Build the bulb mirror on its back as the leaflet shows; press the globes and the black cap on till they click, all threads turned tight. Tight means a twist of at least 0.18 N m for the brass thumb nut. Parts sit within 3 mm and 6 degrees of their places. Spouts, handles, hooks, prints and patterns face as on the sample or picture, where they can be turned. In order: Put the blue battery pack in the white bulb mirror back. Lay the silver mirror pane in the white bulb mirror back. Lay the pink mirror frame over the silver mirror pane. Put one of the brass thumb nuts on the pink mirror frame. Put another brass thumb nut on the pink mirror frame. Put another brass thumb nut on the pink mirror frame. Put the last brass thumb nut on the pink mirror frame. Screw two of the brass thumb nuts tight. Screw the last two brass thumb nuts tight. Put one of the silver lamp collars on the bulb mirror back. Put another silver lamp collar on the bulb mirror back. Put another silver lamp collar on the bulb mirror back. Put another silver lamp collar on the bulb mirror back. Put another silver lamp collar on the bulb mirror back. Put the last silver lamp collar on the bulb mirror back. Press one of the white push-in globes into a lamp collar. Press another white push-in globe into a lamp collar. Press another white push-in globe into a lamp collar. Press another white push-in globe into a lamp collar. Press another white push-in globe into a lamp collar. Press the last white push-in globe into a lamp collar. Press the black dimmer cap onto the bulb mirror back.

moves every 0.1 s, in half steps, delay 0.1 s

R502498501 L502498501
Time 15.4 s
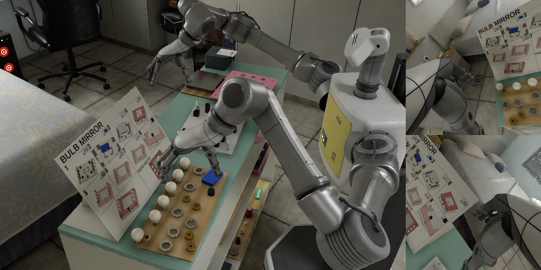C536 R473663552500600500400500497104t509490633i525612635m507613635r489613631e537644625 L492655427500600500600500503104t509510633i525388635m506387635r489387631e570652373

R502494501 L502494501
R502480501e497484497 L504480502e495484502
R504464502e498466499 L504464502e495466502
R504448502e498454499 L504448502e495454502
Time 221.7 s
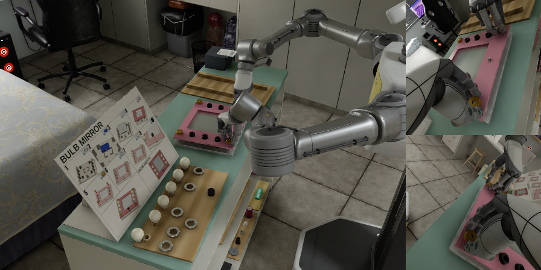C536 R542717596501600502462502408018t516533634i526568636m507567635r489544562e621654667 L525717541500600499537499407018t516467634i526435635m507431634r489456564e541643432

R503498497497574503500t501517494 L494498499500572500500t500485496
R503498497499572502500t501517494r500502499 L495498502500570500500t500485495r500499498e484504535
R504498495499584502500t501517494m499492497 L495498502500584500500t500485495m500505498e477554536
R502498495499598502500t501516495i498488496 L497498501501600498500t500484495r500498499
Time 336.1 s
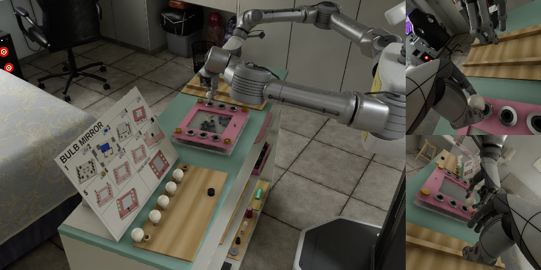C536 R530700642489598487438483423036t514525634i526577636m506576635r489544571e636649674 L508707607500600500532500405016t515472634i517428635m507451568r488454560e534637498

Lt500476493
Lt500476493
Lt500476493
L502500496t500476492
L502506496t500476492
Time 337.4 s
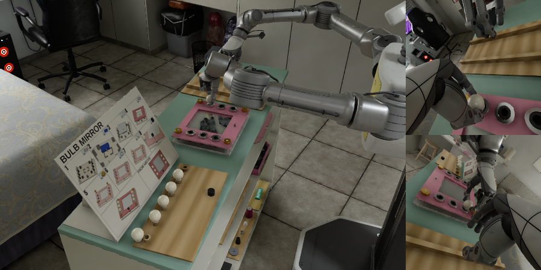C536 R530700642489598487438483423036t514525634i526577636m506576635r489544571e636649674 L508711607500600500532500405016t515472634i517428635m507451568r488454560e534640497

Lt500500501i499500500
Lt500501500
L503498499500502500500i500499500
Lt500500499
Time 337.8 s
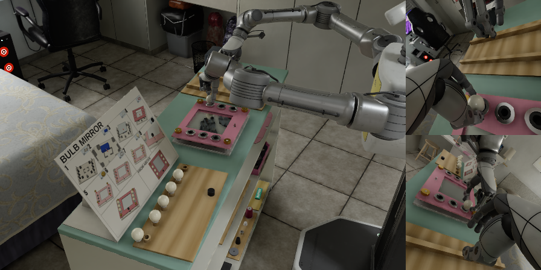C536 R530700642489598487438483423036t514525634i526577636m506576635r489544571e636649674 L508711607500600500532500405019t514474634i516426635m507451568r488454560e534640497

Li501499500
L502492496t499504500i500495500m500500501r500500501
L502478496500498500500t499505500i500494500m500501505r500502505
L500464500t499504500i499496500m500501506r501503507
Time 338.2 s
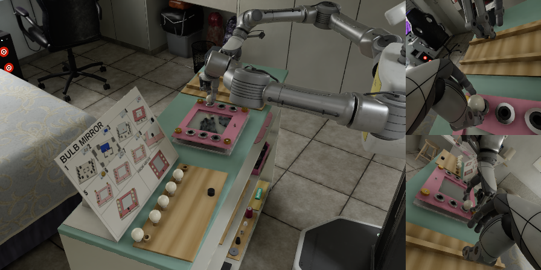C536 R530700642489598487438483423036t514525634i526577636m506576635r489544571e636649674 L508710607500600500531500405023t514476634i517423635m507451568r488454560e534640498

L499456508t500501500m500500506r501503507e508476517
L495464522m500500506r501501506
L489480539m500501505r500500504
L489496539m500501504
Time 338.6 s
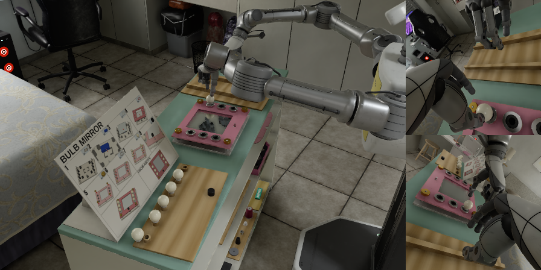C536 R530700642489598487438483423036t514525634i526577636m506576635r489544571e636649674 L507703610500600500532500405026t514478634i516420635m507452576r490457569e535635500

L494506519m500500502
L499510502m500500502r500500501
L501512494
L502516495
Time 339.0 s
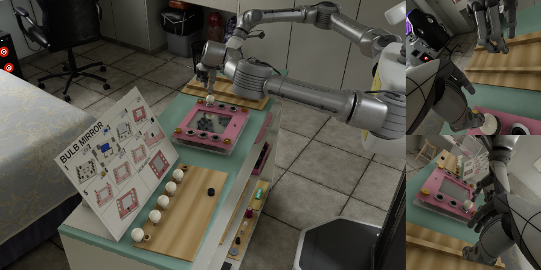C536 R530700642489598487438483423036t514525634i526577636m506576635r489544571e636649674 L506705615500600500532500405025t514478634i516420635m507453580r489457571e537637506

L502520496
L501528498
L501534498t500501501
L502538496
